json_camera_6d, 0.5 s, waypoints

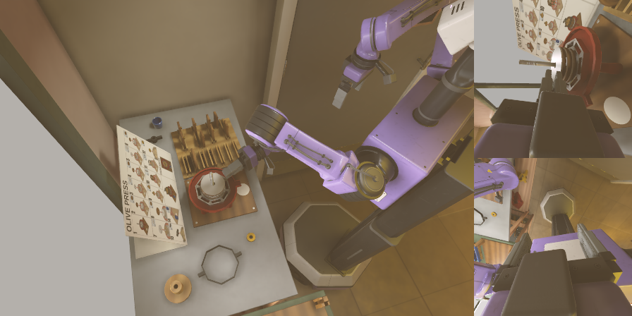R 338 -195 888, -2 52 86, 70 -60 38, 94. L -36 56 1065, -82 57 -11, 16 41 90, 8. Base. Camera 1085, 2 -52 -86
{"right": {"position": [0.338, -0.195, 0.888], "rotation": [-0.712, -0.608, 0.352, 0.702, -0.603, 0.379], "gripper": 0.094}, "left": {"position": [-0.036, 0.056, 1.065], "rotation": [-0.552, -0.718, 0.424, 0.163, 0.406, 0.899], "gripper": 0.008}, "base": [0.000, 0.000, 0.000]}

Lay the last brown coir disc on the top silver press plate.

{"right": {"position": [0.338, -0.195, 0.888], "rotation": [-0.712, -0.608, 0.352, 0.702, -0.602, 0.379], "gripper": 0.094}, "left": {"position": [-0.030, 0.042, 1.049], "rotation": [-0.553, -0.717, 0.424, 0.160, 0.407, 0.899], "gripper": 0.009}, "base": [0.000, 0.000, 0.000]}
